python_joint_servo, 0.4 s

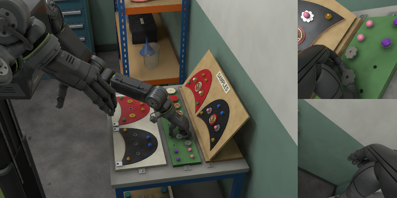R joints 37 122 -8 118 116 -70 20, 365 -390 546, 0 0 -100, 100 0 0, 81, tips 13 -10 103, 18 89 104, 3 90 105, -11 90 102, -24 88 86. L joints 23 11 -33 71 11 -50 17, 570 97 -2, 0 0 -100, -97 23 0, 13, tips 14 -20 90, 15 -55 91, 5 -37 61, -9 -34 54, -18 -33 49. Torso joints 904. Base. Camera 517 -872 923, -5 80 -60, 100 5 -2
right.servo_j([0.653, 2.123, -0.146, 2.054, 2.026, -1.216, 0.357])
right.gripper.move(0.081)
right.move_thumb(0.013, -0.010, 0.103)
right.move_index(0.018, 0.089, 0.104)
right.move_middle(0.003, 0.090, 0.105)
right.move_ring(-0.011, 0.090, 0.102)
right.move_little(-0.024, 0.088, 0.086)
left.servo_j([0.408, 0.190, -0.574, 1.244, 0.196, -0.877, 0.296])
left.gripper.move(0.013)
left.move_thumb(0.014, -0.020, 0.090)
left.move_index(0.015, -0.055, 0.091)
left.move_middle(0.005, -0.037, 0.061)
left.move_ring(-0.009, -0.034, 0.054)
left.move_little(-0.018, -0.033, 0.049)
torso.move(0.904)
base.move(0.000, 0.000, 0.000)

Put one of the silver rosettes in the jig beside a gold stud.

right.servo_j([0.655, 2.123, -0.148, 2.056, 2.025, -1.215, 0.357])
left.servo_j([0.418, 0.221, -0.604, 1.298, 0.213, -0.917, 0.330])
left.gripper.move(0.000)
left.move_thumb(0.014, -0.024, 0.090)
left.move_index(0.016, -0.050, 0.091)
left.move_middle(0.005, -0.037, 0.057)
left.move_ring(-0.009, -0.034, 0.051)
left.move_little(-0.017, -0.033, 0.046)
